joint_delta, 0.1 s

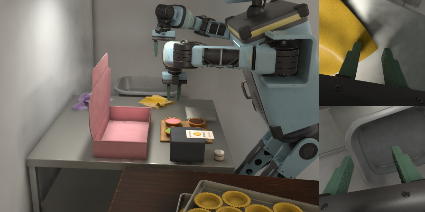R joints 107 62 -66 111 93 -108 -36, 454 -337 194, 1 0 -100, 99 -10 1, 60. L joints 111 -14 -102 76 90 -79 8, 399 -157 28, 0 1 -100, -99 -12 0, 33. Torso joints 433. Base. Camera 460 1450 580, 0 -94 -35, -100 -1 3

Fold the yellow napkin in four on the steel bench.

L492499493496493507499500
